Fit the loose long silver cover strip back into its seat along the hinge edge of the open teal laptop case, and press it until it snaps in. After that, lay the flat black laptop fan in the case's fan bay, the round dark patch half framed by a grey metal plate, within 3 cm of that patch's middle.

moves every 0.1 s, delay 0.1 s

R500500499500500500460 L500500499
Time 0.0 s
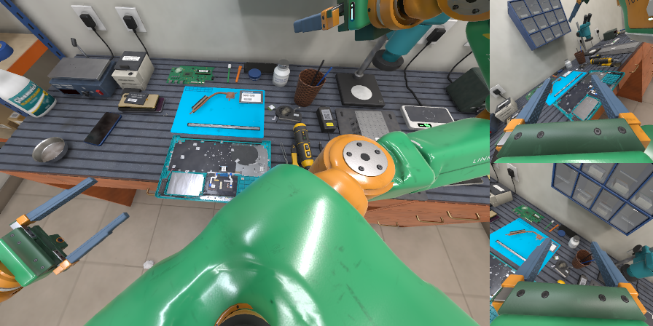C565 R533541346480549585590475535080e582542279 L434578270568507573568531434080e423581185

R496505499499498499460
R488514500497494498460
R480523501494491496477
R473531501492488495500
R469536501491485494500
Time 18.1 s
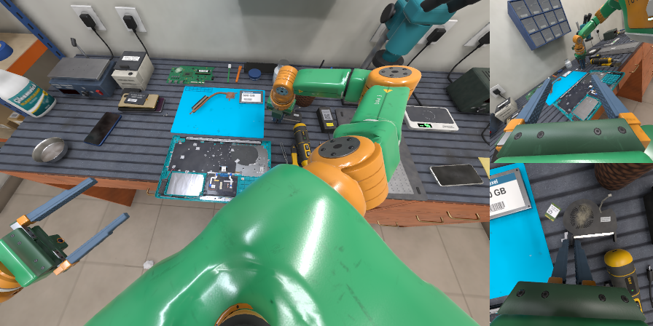C565 R530628357511595529593500462002e563555312 L434578270568507573568531434080e424580184

hold
hold
hold
R500489499
R499477499
R496467495
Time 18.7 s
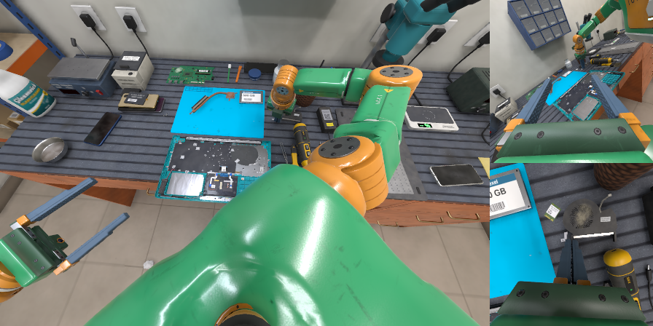C565 R530626357511595529592501462001e563555311 L434578270568507573568531434080e424580184

R492464490
R482473480
R472486470
R467497465
R466502463e478514513
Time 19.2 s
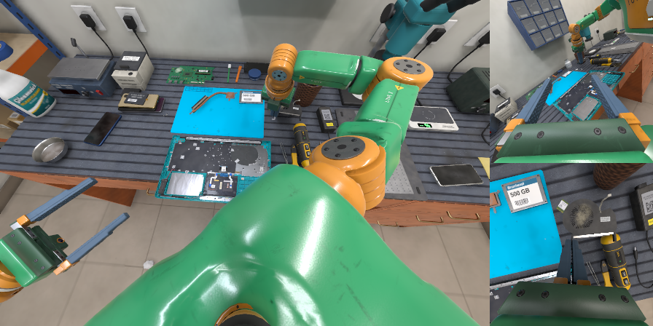C565 R524612350511595529593501462001e563553312 L434578270568507573568531434080e423581185

R466504462e473515514
R466505462
R466505462
R466505463e457515510
R466505462e454506509
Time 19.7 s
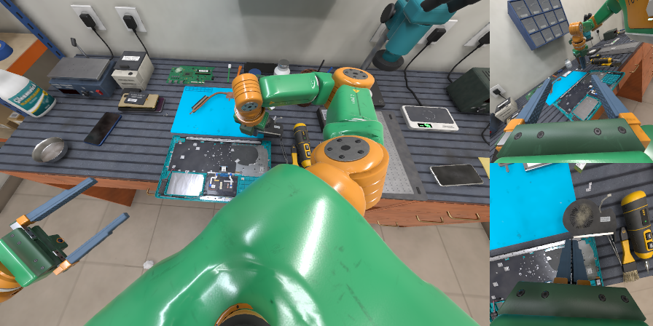C565 R506614331512595529592500462001e547562319 L434578270568507573568531434080e424580184

R468506463e452500506
R472511467e457499502
R477516473e465500499 L501500499
R486519483e479501498
R495519493e493503498
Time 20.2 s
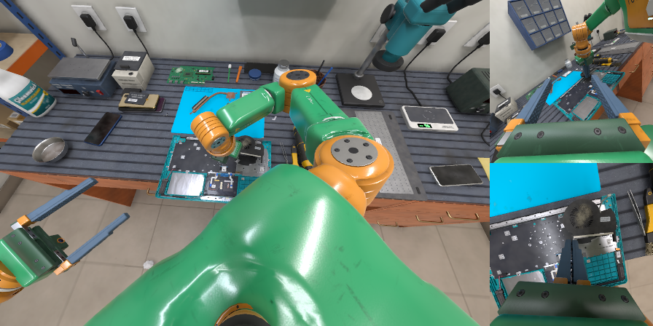C565 R488619312512595530592500462001e524564321 L434578270568507573568531434080e424581185

R500512498
hold
hold
hold
R500501500
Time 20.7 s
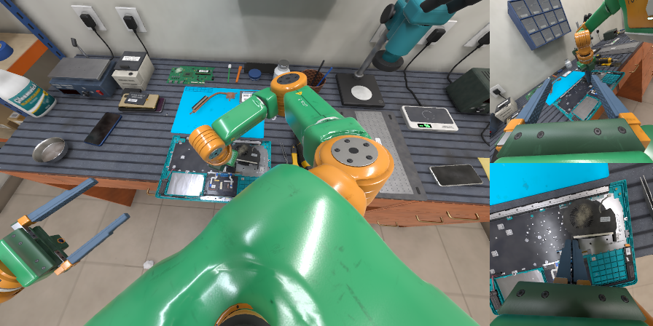C565 R487625310511595529592501462001e522565321 L434579270568507573568531434080e424581184

R500503499
R501505499
R501505499
R501505499
R501504500
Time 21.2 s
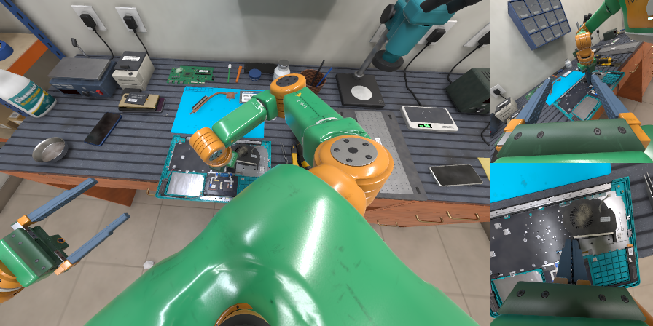C565 R486627310511595529592500462001e522566320 L434579270568507573568531434080e424581185

R501503500
R501503499
R501500500
hold
hold
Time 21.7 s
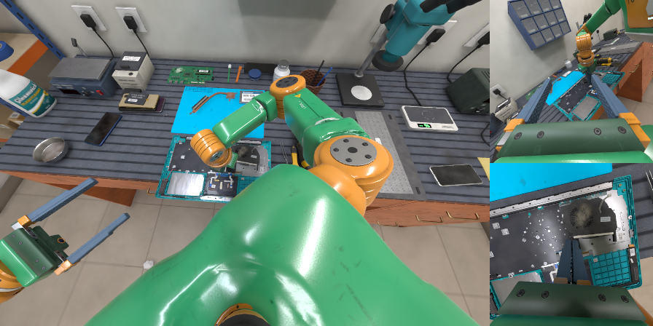C565 R486628310511595529592501462001e522567320 L434579270568507573568531434080e424581185

R501500499
hold
hold
R501500500500500500511
hold
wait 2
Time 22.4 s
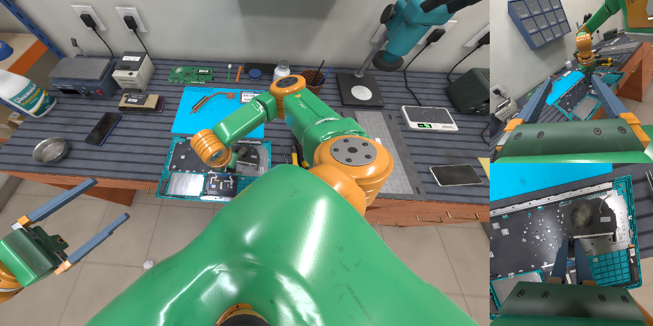C565 R486628310511595529592500462012e522567320 L434579270568507573568531434080e424581185

hold
R501493499
R501483499
R503472498e498483505
R506465496500500500540e497471507
R509463494500500499540e498467507
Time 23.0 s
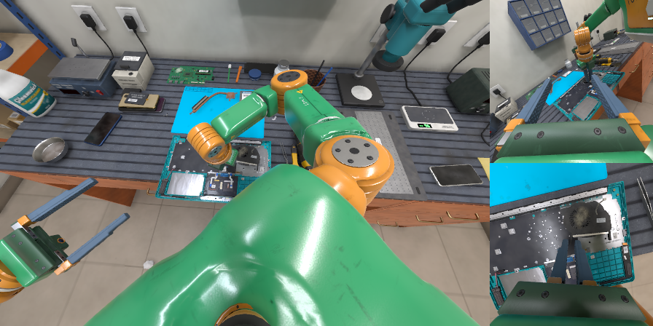C565 R487621309511595529593501462012e522563321 L434579270568507573568531434080e424581185

R512465491500500499531e498467504
R512471491e499471502
R510479493e500475500 Le500500500
R507488496e500484499
hold
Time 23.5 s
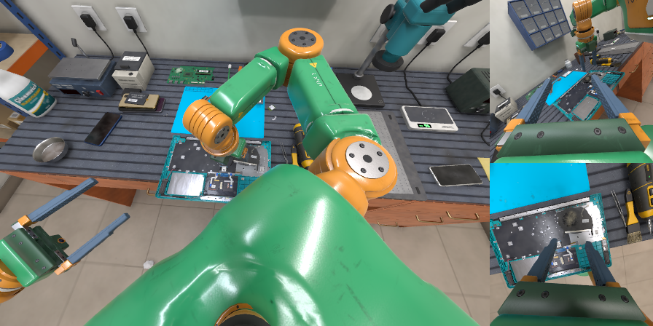C565 R491604306510595529593501463056e521547323 L434579270568507573568531434080e424581185

hold
hold
R501500499
hold
hold
